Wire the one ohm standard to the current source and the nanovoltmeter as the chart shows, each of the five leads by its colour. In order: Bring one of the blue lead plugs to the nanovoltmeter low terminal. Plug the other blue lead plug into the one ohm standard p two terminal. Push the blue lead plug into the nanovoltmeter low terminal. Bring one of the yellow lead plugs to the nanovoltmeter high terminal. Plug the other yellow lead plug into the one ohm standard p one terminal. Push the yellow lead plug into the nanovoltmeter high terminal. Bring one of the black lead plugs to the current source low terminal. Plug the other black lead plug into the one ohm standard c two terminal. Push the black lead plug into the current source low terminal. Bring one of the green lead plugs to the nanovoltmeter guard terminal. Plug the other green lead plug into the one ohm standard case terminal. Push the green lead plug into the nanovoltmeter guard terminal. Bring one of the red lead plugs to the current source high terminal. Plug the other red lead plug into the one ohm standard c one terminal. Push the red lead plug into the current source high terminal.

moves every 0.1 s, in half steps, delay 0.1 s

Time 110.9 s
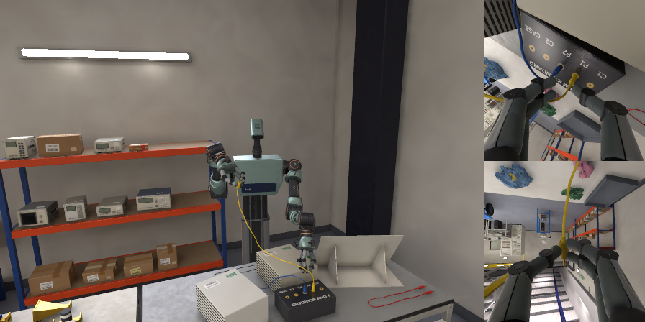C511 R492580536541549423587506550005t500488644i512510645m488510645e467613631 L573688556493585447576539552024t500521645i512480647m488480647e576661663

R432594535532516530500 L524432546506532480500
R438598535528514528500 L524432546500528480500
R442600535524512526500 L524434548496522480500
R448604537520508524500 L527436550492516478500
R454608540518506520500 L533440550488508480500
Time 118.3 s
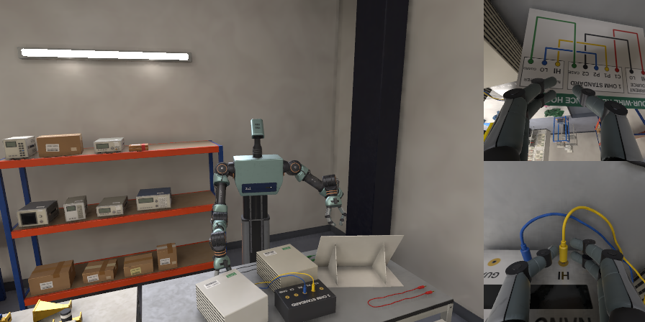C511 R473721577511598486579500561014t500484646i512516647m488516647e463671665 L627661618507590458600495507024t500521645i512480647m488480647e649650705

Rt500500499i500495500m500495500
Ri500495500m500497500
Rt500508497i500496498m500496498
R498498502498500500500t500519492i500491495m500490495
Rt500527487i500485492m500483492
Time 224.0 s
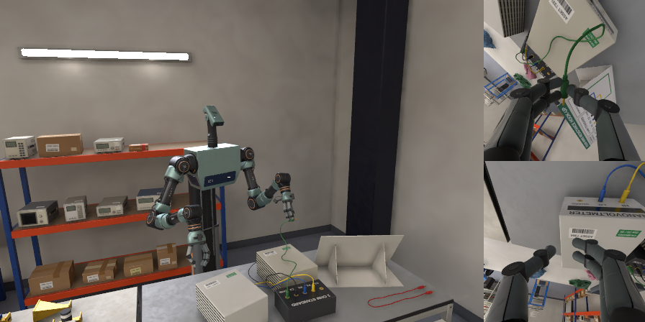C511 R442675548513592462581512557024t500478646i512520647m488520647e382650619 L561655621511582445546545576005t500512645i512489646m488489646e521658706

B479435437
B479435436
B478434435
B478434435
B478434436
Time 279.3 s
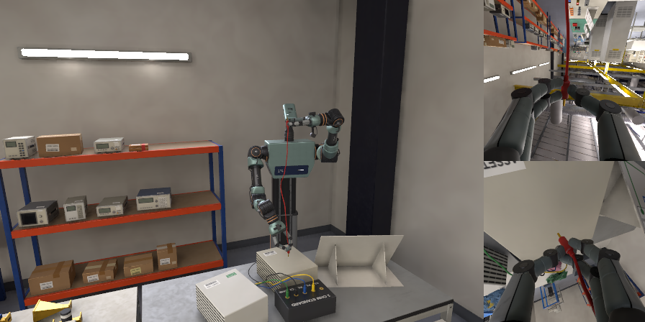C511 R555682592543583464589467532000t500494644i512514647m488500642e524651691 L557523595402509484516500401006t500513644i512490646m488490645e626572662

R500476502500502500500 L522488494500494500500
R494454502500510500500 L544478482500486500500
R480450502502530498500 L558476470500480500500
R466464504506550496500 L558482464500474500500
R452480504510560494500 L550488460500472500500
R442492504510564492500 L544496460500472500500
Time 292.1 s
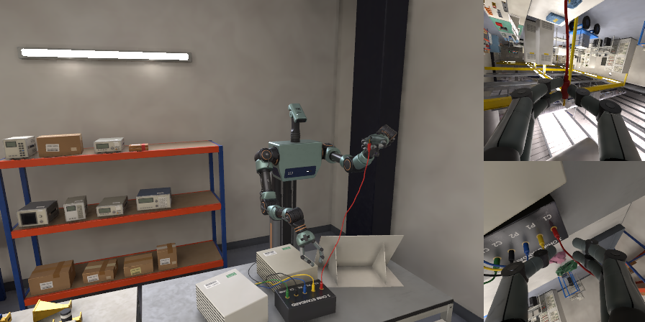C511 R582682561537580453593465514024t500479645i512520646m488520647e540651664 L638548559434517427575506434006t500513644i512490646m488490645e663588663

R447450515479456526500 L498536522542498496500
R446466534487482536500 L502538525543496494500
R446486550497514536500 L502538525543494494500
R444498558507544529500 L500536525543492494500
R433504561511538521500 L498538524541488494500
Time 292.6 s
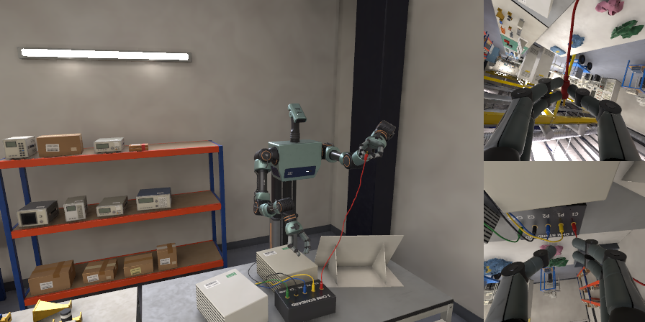C511 R567673568523584450594493533024t500479645i512520646m488520647e529653667 L638559564437546437577529444006t500513644i512490646m488490645e662583662

R415504567512508518500 L498540524541486492500
R403504572513488516500 L494540523539486492500
R400504575510492517500 L490538524540486490500
R412504568506498516500 L492534523534486488500
R431502559506498516500 L500528523527488490500
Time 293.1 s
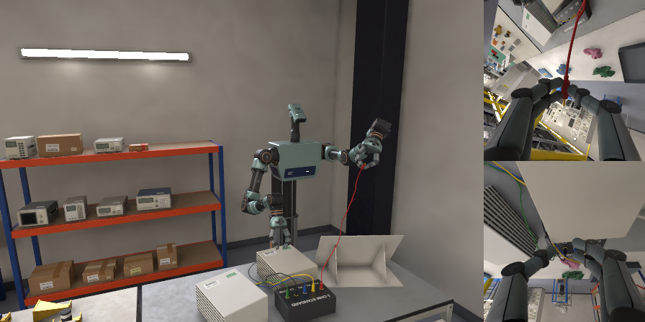C511 R543675587506590457596507527024t500479645i512520646m488520647e511654677 L637571570449571452586540467006t500513644i512490646m488490645e658578661

R459498539505498512500 L504518517518492494500
R485498519 L506508508
L505502503
L503500503500500500500
hold
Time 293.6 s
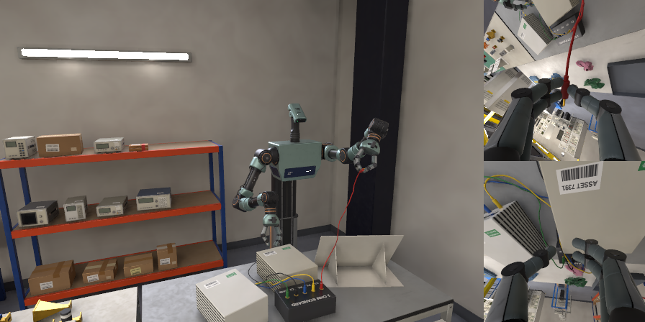C511 R535675593501591459595512529024t500479645i512520646m488520647e497650681 L637575572454578458589540476006t500513644i512490646m488490645e656575661

L499496506
B499496501
B498490502
B496483504
B495476506
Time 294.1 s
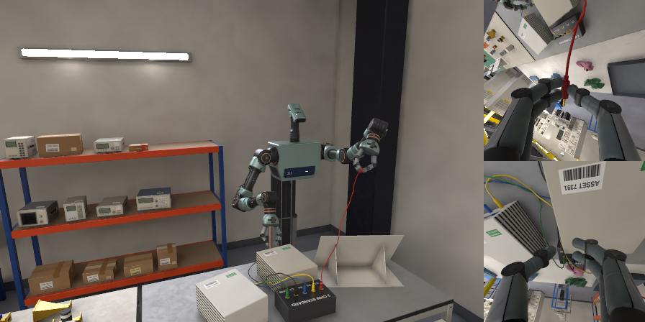C511 R534675593500591459595513529024t500479645i512520646m488520647e496650681 L636575572454578458589540476006t500513644i512490646m488490645e654575661

B494468508
B492461509
R494500500 B491456511
B490451512
B489445513
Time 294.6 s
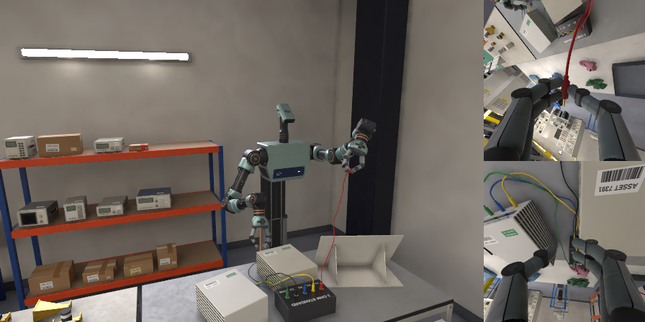C511 R518675588502591459594512532024t500479645i512520646m488520647e479650676 L621574571455578456589540479006t500513644i512490646m488490645e639575661

B488441514
B488438515
B487433516
B486432516
B486431516
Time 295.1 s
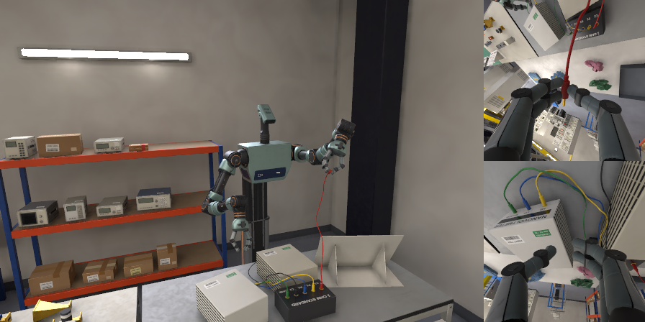C511 R493675580504591460592512538024t500479645i512520646m488520647e450650666 L596575569458578454590540484006t500513644i512490646m488490645e610575660

B486429517
B486428518
B486430517
B487431516
B487432516
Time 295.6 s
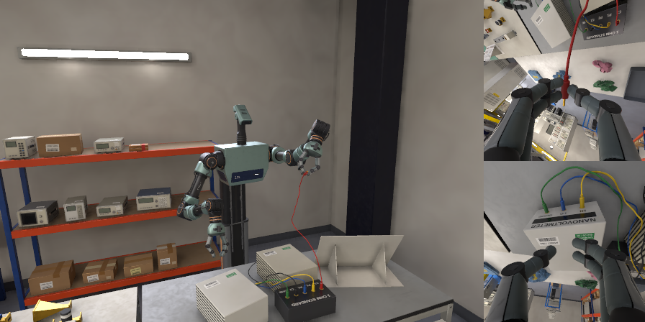C511 R464675569507591460589512543024t500479645i512520646m488520647e417650652 L568575564461578451591539490006t500513644i512490646m488490645e577575656

B487434516
B487438515
B488443514
B490449512
B491453511
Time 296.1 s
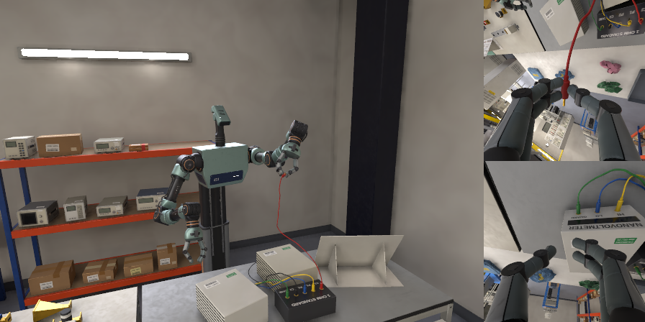C511 R440675558509591461587512548024t500479645i512520646m488520647e388650638 L543574559464578449592539495006t500513644i512490646m488490645e547575651

B492460510
B493465509
B494471507
B495479505
B497486503
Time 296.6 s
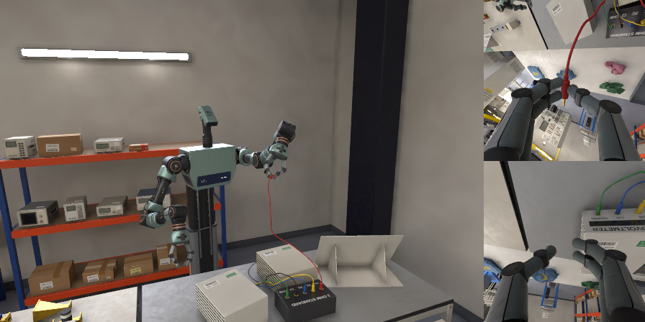C511 R427675551511591461585512551024t500479645i512520646m488520647e370650628 L530575555466578448592539498006t500513644i512490646m488490645e529575647

hold
hold
hold
hold
hold
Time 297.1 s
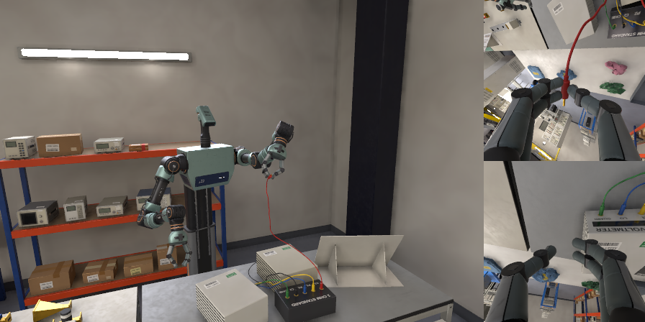C511 R426675550511591461585512551024t500479645i512520646m488520647e367650626 L530575555465578448592540499006t500513644i512490646m488490645e526575646

hold
hold
hold
hold
hold
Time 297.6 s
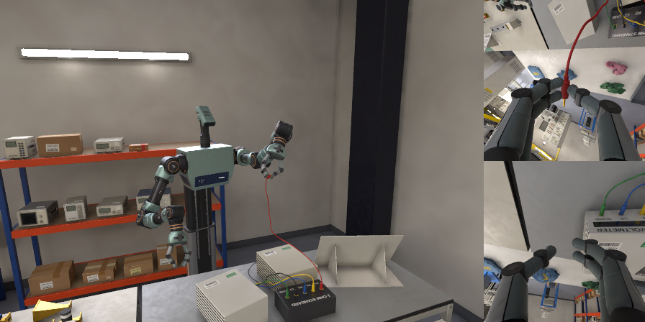C511 R425675550511591461585512551024t500479645i512520646m488520647e367650626 L528575555466578448592539498006t500513644i512490646m488490645e525575646

hold
hold
L497498505
hold
hold
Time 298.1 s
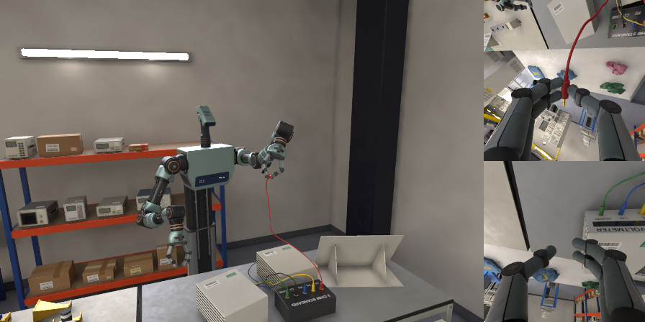C511 R425675550511591461585512551024t500479645i512520646m488520647e367650626 L529575555466578448592539498006t500513644i512490646m488490645e525575646

L502500508499500502500
L509506521495504509500
L517514536490506518500
L524522556486506522500
L530528571482506520500
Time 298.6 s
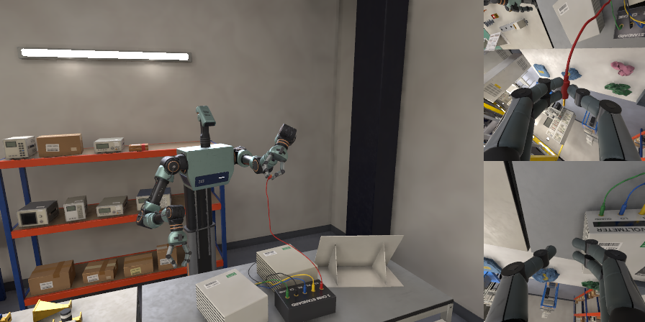C511 R425675550511591461585512551024t500479645i512520646m488520647e367650626 L531577560458572445588547494006t500513644i512490646m488490645e528583647

L529532584481506517500
L528538598481504514500
L527542608484500509500
L528546616489498503500
L528550616496496498500
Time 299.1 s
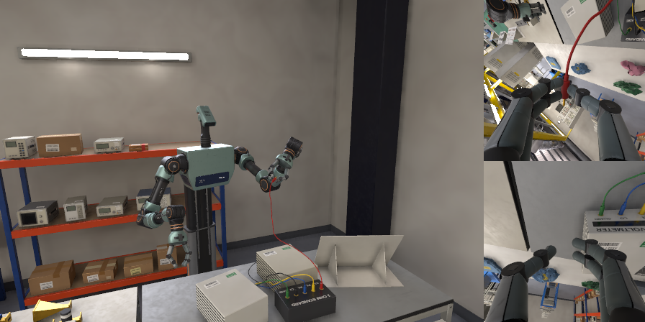C511 R425675550511591461585512551024t500479645i512520646m488520647e367650626 L538587584450557435582555484006t500513644i512491646m488490645e539613661

L530558617504496493500
L531560610510496490500
L534564605517494486500
L534570601521492482500
L533576598524492481500
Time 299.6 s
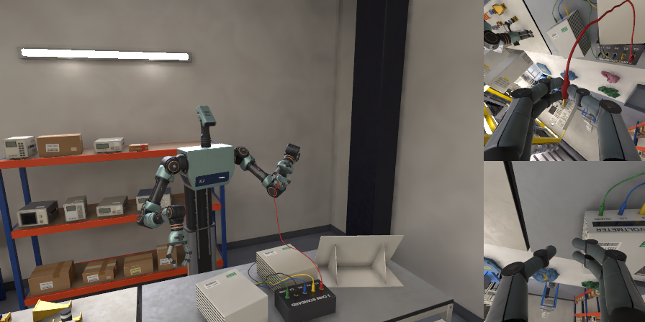C511 R425675550511591461585512551024t500479645i512520646m488520647e367650626 L547603613459566437588547493006t500513644i512491646m488490645e552630689

L532580591526494482500
L535586585527496480500
L536590579527496480500
L537596575528494481500
L536598568526494482500
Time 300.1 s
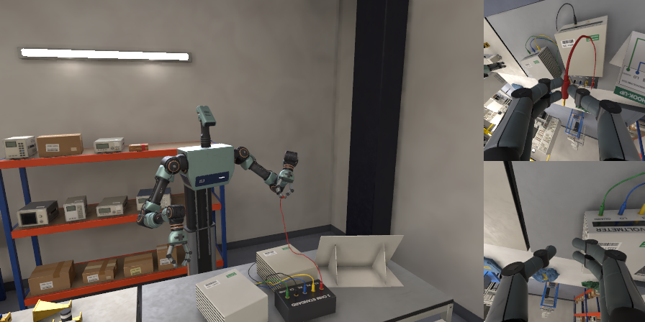C511 R425675550511591461585512551024t500479645i512520646m488520647e367650626 L556627636476585453595531508006t500513644i512491646m488490645e559632718

L535602560523492483500
L535606556520492481500
L534610551517492482500
L532612545514492483500
L529616539510494482500
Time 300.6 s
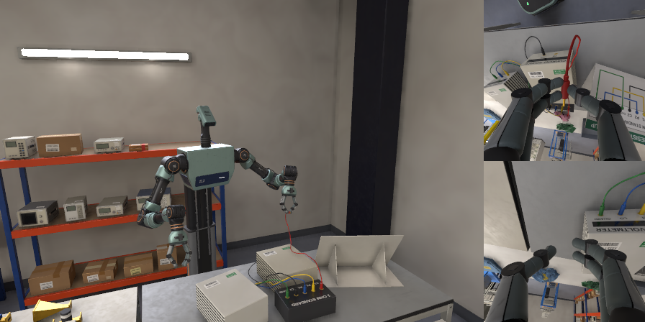C511 R425675550511591461585512551024t500479645i512520646m488520647e367650626 L566657651493595469597513519006t500513644i512491646m488490645e556633740

L522620535509496484500
L515620531507498488500
L505618523507496492500
L496606511511492497500
L485590499515490501500
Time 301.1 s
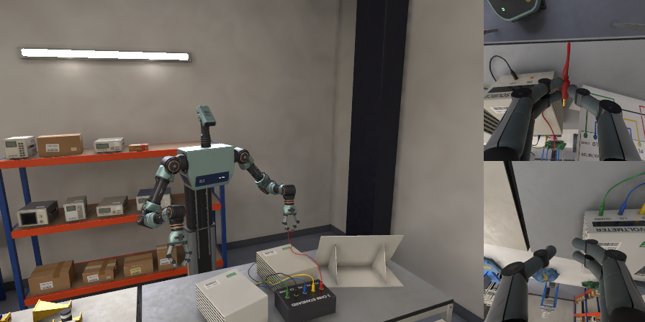C511 R425675550510591461585512551024t500479645i512520646m488520647e367650626 L571689659504597476597502523006t500513644i512491646m488490645e542643747

L474578488517486502500
L463568480519484503500
L452560476518484505500
L445552472518486505500
L440546472518486505500
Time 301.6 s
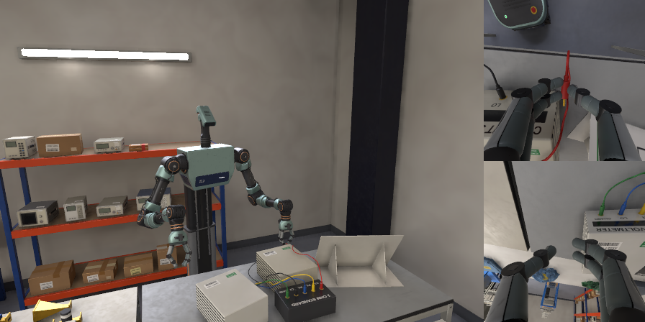C511 R426675550511591461585512551024t500479645i512520646m488520647e367650626 L562709655502600492593501536006t500513644i512491646m488490645e522657729

L437538470514488503500
L433532468
L435528469
L446520477500500500500
L461512483
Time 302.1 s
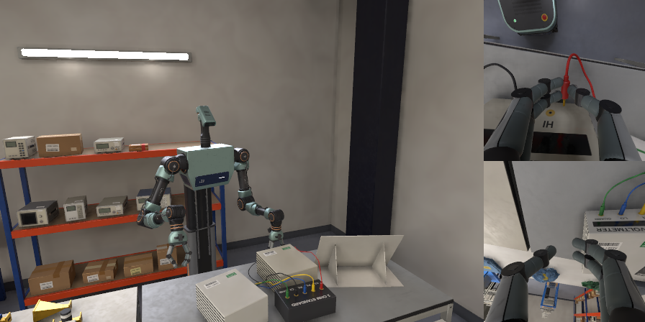C511 R425675550511591461585512551024t500479645i512520646m488520647e367650626 L546719646500600500591500542006t500513644i512491646m488490645e504662714

L483504493
hold
L501498503
hold
hold
